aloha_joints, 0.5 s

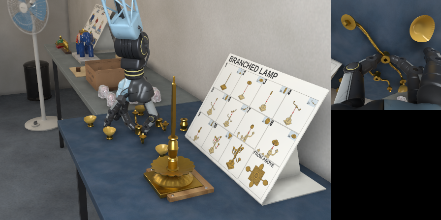R joints -16 55 14 99 -25 22 -84, 691 318 26, 9 8 -99, -64 77 0, 20, tips 0 -24 175, 30 105 171, 0 20 177, -30 107 170. Torso joints 574. Base. Camera 293 -820 522, 37 86 -34, 92 -39 1
[-0.278, 0.958, 0.237, 1.736, -0.434, 0.377, -1.462, 0.13, 0.000, -0.024, 0.175, 0.030, 0.105, 0.171, 0.000, 0.020, 0.177, -0.030, 0.107, 0.170, 0.574, 0.000, 0.000, 0.000]

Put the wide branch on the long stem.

[-0.245, 0.902, 0.266, 1.761, -0.430, 0.415, -1.485, 0.04, 0.000, -0.012, 0.171, 0.030, 0.095, 0.176, 0.000, 0.003, 0.171, -0.030, 0.103, 0.173, 0.574, 0.000, 0.000, 0.000]
